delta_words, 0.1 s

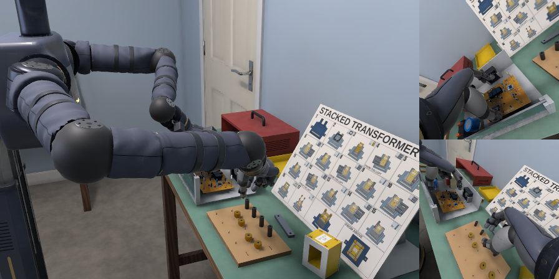R 86 456 818, -16 95 26, 58 -13 80, 23, tips 15 28 124, 24 66 125, 6 66 125, -10 40 66, -21 39 60. L -12 489 1053, 12 99 6, -94 14 -32, 86, tips 15 4 124, 24 -97 125, 6 -97 125, -10 -41 64, -22 -40 57. Base. Camera 1397, -1 37 93, 100 2 0

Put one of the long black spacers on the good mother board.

R right 3 down 10 away 36 tipnear 7 cw 7 tipright 3 open 1t500500500i500500500m501500500r500500500l500500500 L left 8 up 33 away 23 tipnear 2 cw 3 open 1t500500500i500500500m500500500r500500501l500500500 B500500500
